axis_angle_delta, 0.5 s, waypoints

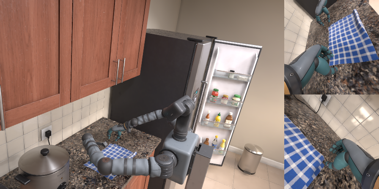R 593 -221 964, 23 8 -97, 91 33 24, 41, tips 15 18 125, 22 75 125, 4 75 125, -13 76 122, -27 78 109. L 536 99 999, -3 8 -100, -34 94 9, 41, tips 15 -18 125, 21 -75 125, 4 -75 126, -13 -75 121, -27 -78 109. Camera -118 1004 1886, 37 -86 -35, -89 -43 14

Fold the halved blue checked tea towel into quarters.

right position: -0.1 0.2 -0.1; gripper: 4.2; thumb: 0.0 0.0 0.0; middle: 0.0 0.0 0.0; little: 0.0 0.0 0.0
left position: 0.0 0.0 0.0; gripper: 4.1; thumb: 0.0 0.0 0.0; index: 0.0 0.1 0.0; middle: 0.0 0.0 0.0; ring: 0.0 0.0 0.0; little: 0.0 0.0 0.0
